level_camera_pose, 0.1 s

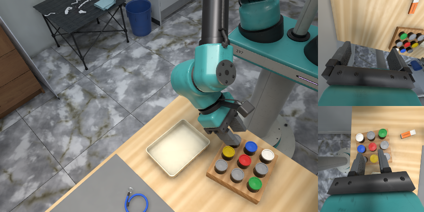R 155 560 322, 56 73 -38, -55 0 -83, 36. L 337 485 107, 0 100 0, -77 0 63, 94. Camera 716, -6 80 60, 100 7 0
R539640330556573462445500417036 L584621277500600500423500563094

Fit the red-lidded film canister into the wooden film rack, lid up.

R538640331556574462445500417036
